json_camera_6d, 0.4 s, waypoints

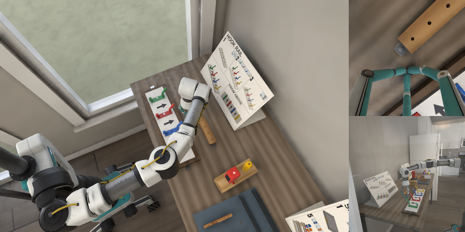R 84 -3 1281, 8 42 90, -77 61 -21, 4, tips 0 -9 200, 7 5 200, -7 4 200. Base. Camera 1176, -9 -42 -90
{"arm": {"position": [0.084, -0.003, 1.281], "rotation": [0.635, 0.677, -0.372, -0.768, 0.605, -0.210], "gripper": 0.004, "thumb": [0.000, -0.009, 0.200], "index": [0.007, 0.005, 0.200], "middle": [-0.007, 0.004, 0.200]}, "base": [0.000, 0.000, 0.000]}

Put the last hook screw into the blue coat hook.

{"arm": {"position": [0.084, -0.006, 1.276], "rotation": [0.635, 0.677, -0.372, -0.768, 0.605, -0.210], "gripper": 0.000, "thumb": [0.000, -0.006, 0.198], "index": [0.003, 0.002, 0.197], "middle": [-0.001, 0.001, 0.197]}, "base": [0.000, 0.000, 0.000]}
